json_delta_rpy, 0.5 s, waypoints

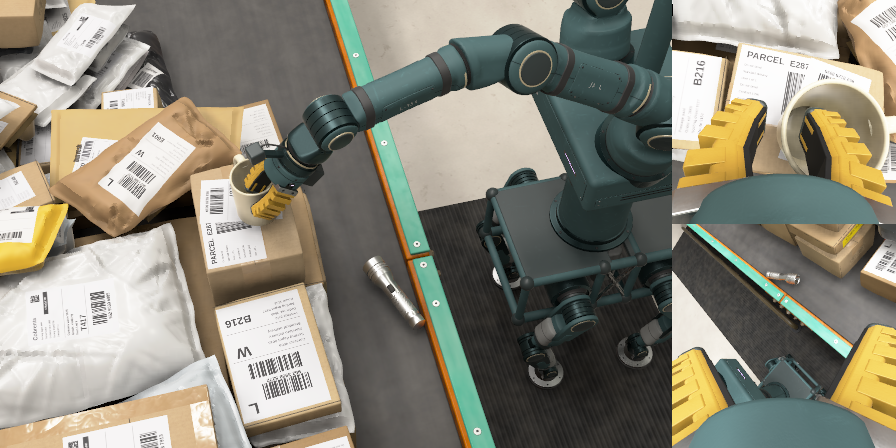R 480 -143 489, 28 69 -67, 74 -60 -31, 87. L 822 238 363, 65 2 -76, 3 -100 0, 30. Camera 866 1208 1679, -10 -56 -82, -98 22 -3

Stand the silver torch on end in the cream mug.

{"right": {"position": {"x": -0.1, "y": -0.1, "z": 0.0}}, "left": {"position": {"x": -17.0, "y": 1.8, "z": 40.7}, "rotation": {"roll": 0.2, "pitch": 0.9, "yaw": -1.0}, "grip": 0.32}}
